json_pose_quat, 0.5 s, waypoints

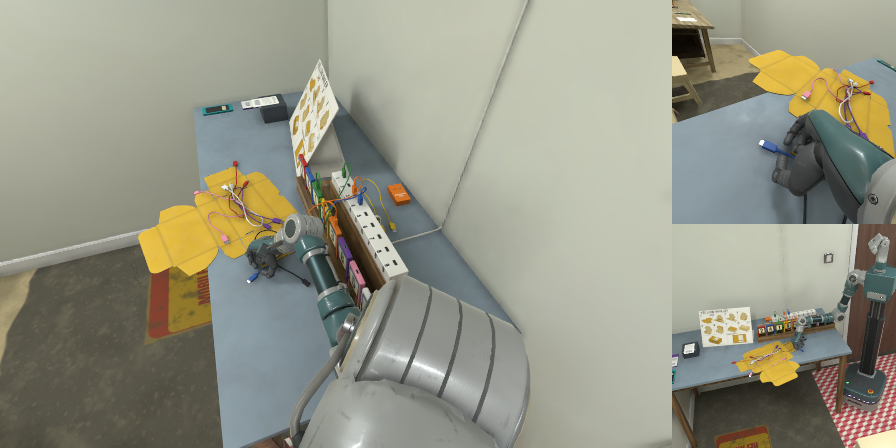R 481 -415 807, 8 33 -94, 97 -23 1, 8, tips 18 30 106, 18 63 108, 6 44 74, -10 40 66, -22 39 59. Base. Head -64 47. Camera 87 -76 1514, 29 -61 -73, -90 -43 0
{"arm": {"position": [0.481, -0.415, 0.807], "rotation": [0.106, -0.772, -0.611, -0.139], "gripper": 0.008, "thumb": [0.018, 0.030, 0.106], "index": [0.018, 0.063, 0.108], "middle": [0.006, 0.044, 0.074], "ring": [-0.010, 0.040, 0.066], "little": [-0.022, 0.039, 0.059]}, "base": [0.000, 0.000, 0.000], "head": [-1.123, 0.820]}

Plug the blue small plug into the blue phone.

{"arm": {"position": [0.483, -0.414, 0.793], "rotation": [0.109, -0.773, -0.610, -0.136], "thumb": [0.017, 0.030, 0.106], "index": [0.017, 0.063, 0.108], "middle": [0.006, 0.044, 0.072], "ring": [-0.010, 0.040, 0.065], "little": [-0.021, 0.040, 0.059]}, "base": [0.000, 0.001, 0.000]}
